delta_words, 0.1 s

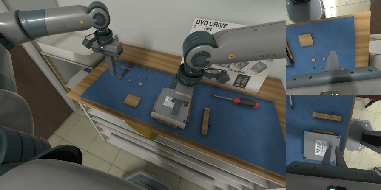R 131 420 273, -1 100 0, -41 0 -91, 17. L -150 416 493, 1 100 1, -92 1 40, 0. Camera 510, 0 77 64, 100 0 0

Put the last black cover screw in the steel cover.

R right 68 near 17 tipnear 1 L right 0 open 1
